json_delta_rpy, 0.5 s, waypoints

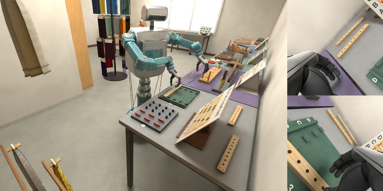R 418 31 58, 8 -19 -98, 94 34 1, 33, tips 15 23 124, 24 71 125, 6 70 125. L 459 299 158, 0 -1 -100, -97 -22 0, 46, tips 15 -14 125, 24 -76 125, 6 -76 125. Base. Camera 1218 -803 595, -72 47 -50, 53 85 4

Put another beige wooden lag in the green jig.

{"right": {"position": {"x": -0.1, "y": 0.1, "z": -0.2}, "thumb": {"thumb_x": 0.1, "thumb_y": -0.3, "thumb_z": 0.0}, "index": {"index_x": 0.0, "index_y": -0.1, "index_z": 0.0}, "middle": {"middle_x": 0.0, "middle_y": -0.1, "middle_z": 0.0}}, "left": {"position": {"x": -0.3, "y": 0.2, "z": -0.1}, "grip": 0.46, "thumb": {"thumb_x": 0.4, "thumb_y": -2.7, "thumb_z": -0.3}, "index": {"index_x": 0.0, "index_y": 0.0, "index_z": -1.0}, "middle": {"middle_x": 0.0, "middle_y": -0.1, "middle_z": -0.2}}, "base": {"forward": 26.3, "left": -7.5, "turn_left": -5.8}}
